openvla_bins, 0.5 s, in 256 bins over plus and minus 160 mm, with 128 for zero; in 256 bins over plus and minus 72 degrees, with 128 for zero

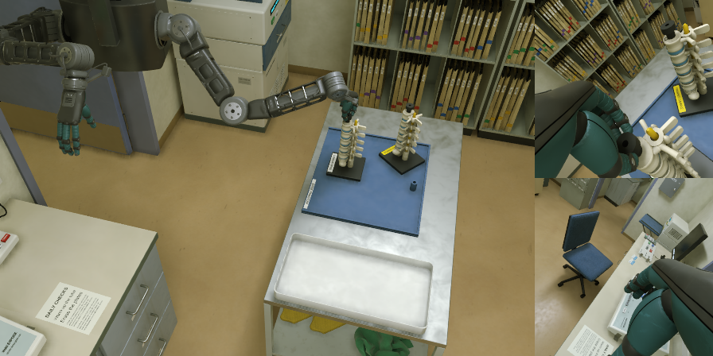R -513 -113 1523, 4 71 70, -21 69 -69, 96, tips 15 -12 123, 21 106 124, 4 106 125, -13 107 122. L 301 -235 2034, 1 70 72, -56 60 -57, 22, tips 16 -29 124, 23 -66 125, 6 -65 125, -10 -40 60. Base. Camera 1604, -2 -69 -72

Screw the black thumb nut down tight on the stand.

128 128 128 128 128 128 255 128 128 128 128 128 128 128 128 128 128 128 128 128 127 129 130 200 204 20 128 128 128 128 128 128 128 128 128 128 127 126 128 128 128
